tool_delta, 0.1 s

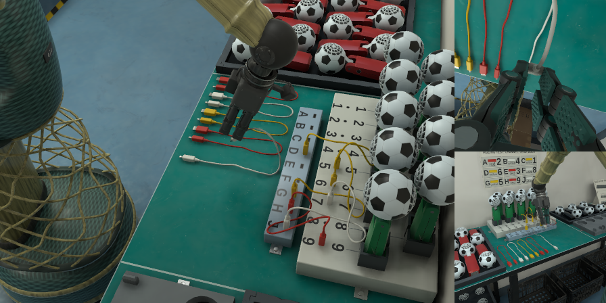R -22 752 787, -34 94 10, -27 0 -96, 17. Camera 889, -4 73 69, 100 5 0

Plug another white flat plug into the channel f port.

R518509492499519500492
